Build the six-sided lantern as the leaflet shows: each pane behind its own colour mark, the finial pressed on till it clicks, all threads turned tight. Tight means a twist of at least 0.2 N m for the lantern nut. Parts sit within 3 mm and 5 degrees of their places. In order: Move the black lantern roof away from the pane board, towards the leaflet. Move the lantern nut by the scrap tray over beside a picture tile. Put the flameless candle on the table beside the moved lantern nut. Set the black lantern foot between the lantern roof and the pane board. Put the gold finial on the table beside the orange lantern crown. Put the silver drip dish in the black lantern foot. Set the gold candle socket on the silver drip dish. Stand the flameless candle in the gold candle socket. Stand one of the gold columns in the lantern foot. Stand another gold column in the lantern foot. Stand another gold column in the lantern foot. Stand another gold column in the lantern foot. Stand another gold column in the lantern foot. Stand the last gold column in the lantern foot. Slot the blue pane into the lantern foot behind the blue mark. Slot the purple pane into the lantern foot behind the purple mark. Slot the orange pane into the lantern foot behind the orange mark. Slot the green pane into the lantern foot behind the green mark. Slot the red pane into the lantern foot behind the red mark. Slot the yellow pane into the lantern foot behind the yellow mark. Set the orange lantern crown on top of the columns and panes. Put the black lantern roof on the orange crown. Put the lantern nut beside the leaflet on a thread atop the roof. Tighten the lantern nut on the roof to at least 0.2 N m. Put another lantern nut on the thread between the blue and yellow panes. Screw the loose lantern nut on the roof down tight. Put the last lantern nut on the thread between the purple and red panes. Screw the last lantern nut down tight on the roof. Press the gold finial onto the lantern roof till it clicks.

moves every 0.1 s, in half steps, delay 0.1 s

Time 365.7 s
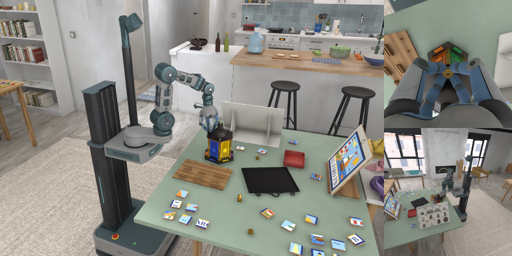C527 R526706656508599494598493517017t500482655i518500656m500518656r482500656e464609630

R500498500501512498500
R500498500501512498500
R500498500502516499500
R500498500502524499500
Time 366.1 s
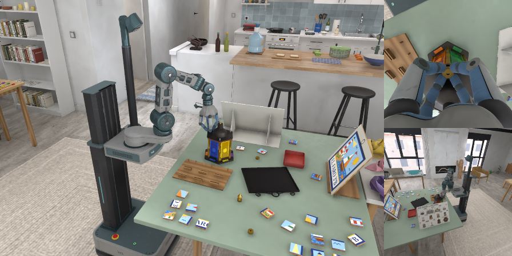C527 R526706656508599494599492508017t500482655i518500656m500518656r482500656e463609630

R500498500501528498500
R500500500501530498500
R500500500501522498500
R500500500502512499500
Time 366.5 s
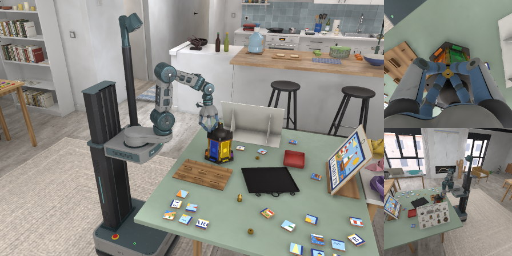C527 R526706656508599494599491491018t500482655i518500656m500519656r481500656e463609631

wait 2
Rt500513493i479500488m500478487r523500487
Rt500503499i495500498m500495498r506500498
Rt500498500i502500500m500502500r498500500
Rt500497500i503500500m500503500r497500500
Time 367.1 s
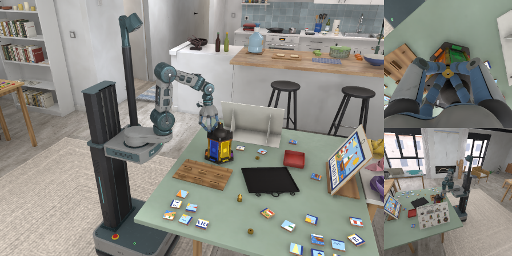C527 R526706656508599494599491489021t500480656i520500656m500520657r480500657e463609631

R500500500
hold
R499498498501498502500
R499492498504488505500i501500500m500501500r499500500
R501486498505478511500t500499500m500502500r498500500
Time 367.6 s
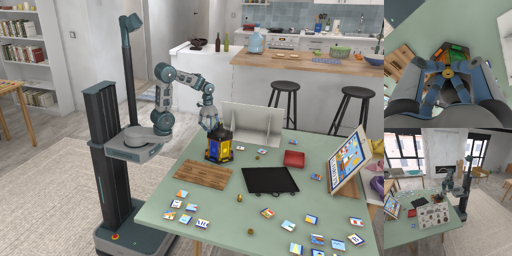C527 R526706656507600495599492490025t500478656i522500656m500522656r478500657e463609630

R503484497508476512500i501500500
R504480499507482510500t500498501i502500501m500502501r498500500
R500462500504490505500t500497502i503500501m500502501
R500442500r498500501
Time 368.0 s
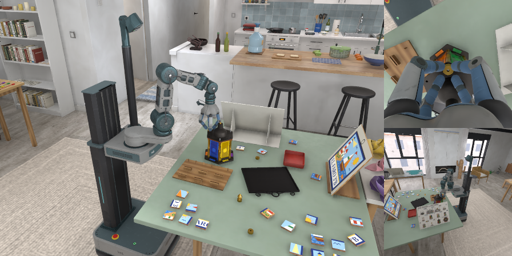C527 R526701656500600500600500505028t500477656i523500657m500524657r476500657e464609629

R499418498
R498410488t500495500i505500500m500504500r495500500
R497422470500504500500t500496500m500504500r496500500
R495450449498510501500
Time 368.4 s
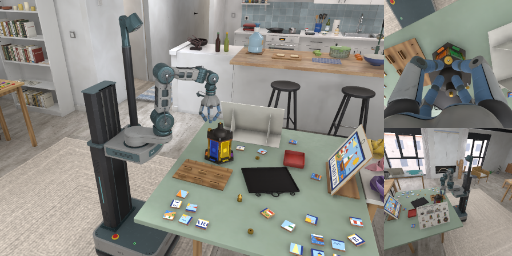C527 R526684655501600500600499505035t500472657i527500657m500527657r473500657e459609626

R492484425499518502500t500499500
R487510408501524502500m500501500
R487526400500528500500
R488534397500528500500
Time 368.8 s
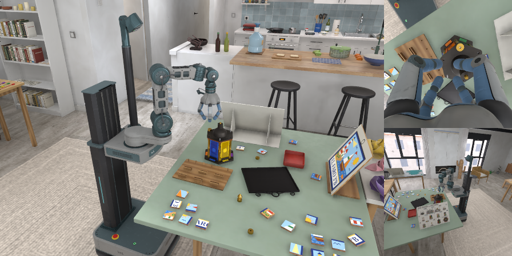C527 R524682638500600500600500491039t500471657i529500657m500529657r471500657e453609620

R489536399500528500500
R488536397498530501500
R488534397498530501500
R489534399500528500500
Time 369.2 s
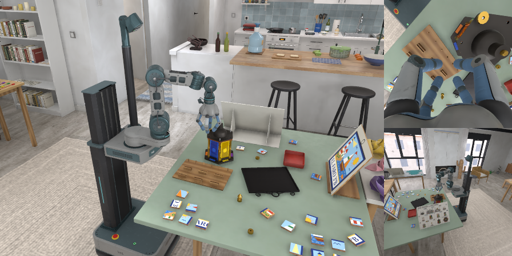C527 R521690616500600500595500470040t500471657i529500657m500529657r471500657e451609614

R487536400499528498500
R486536398498528499500
R489534399498530501500
R489534399500530500500
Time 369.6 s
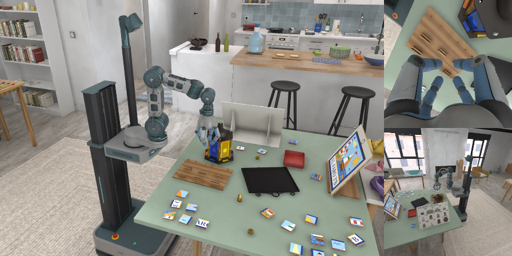C527 R519697594500600500587500450040t500471657i529500657m500529657r471500657e453609608

R488534397499528498500
R486534398498526499500
R487534402498522501500
R490532411498518501500
